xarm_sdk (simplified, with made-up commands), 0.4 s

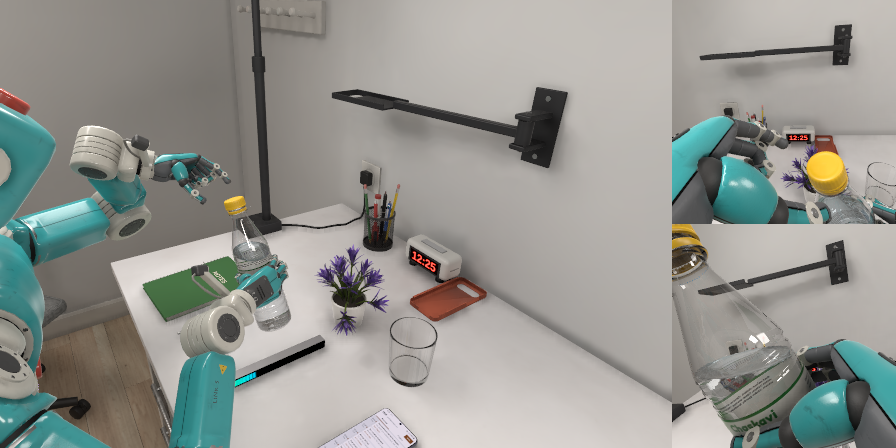R 405 -19 955, 32 91 -27, 92 -23 32, 51, tips 11 -1 83, 14 61 84, 3 59 84, -8 58 81, -19 57 73. L 367 41 1079, 48 -65 -59, -87 -46 -20, 31, tips 9 -3 82, 10 -59 83, 4 -29 49, -6 -26 43, -14 -26 39. Camera 165 -572 1334, 51 73 -45, 83 -56 2
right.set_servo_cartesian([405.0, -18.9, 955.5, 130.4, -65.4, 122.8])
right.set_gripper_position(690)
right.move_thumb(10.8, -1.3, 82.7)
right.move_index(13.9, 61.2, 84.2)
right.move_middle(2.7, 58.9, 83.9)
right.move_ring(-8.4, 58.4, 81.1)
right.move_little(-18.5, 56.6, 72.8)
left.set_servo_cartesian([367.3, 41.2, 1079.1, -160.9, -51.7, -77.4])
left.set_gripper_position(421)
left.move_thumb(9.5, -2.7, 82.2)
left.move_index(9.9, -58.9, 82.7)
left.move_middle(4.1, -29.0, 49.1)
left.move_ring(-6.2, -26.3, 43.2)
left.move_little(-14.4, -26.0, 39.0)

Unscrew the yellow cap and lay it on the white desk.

right.set_servo_cartesian([399.1, -22.1, 950.3, 137.4, -57.2, 124.6])
right.set_gripper_position(489)
right.move_thumb(12.6, 34.0, 78.6)
right.move_index(14.8, 48.6, 84.9)
right.move_middle(3.0, 46.2, 81.9)
right.move_ring(-8.2, 52.6, 80.5)
right.move_little(-19.1, 57.3, 72.3)
left.set_servo_cartesian([357.1, 44.1, 1075.4, -167.4, -36.1, -77.3])
left.set_gripper_position(424)
left.move_thumb(9.7, -1.9, 81.9)
left.move_index(10.0, -59.2, 82.5)
left.move_middle(4.0, -28.8, 49.9)
left.move_ring(-6.2, -26.3, 43.3)
left.move_little(-14.3, -26.0, 39.0)
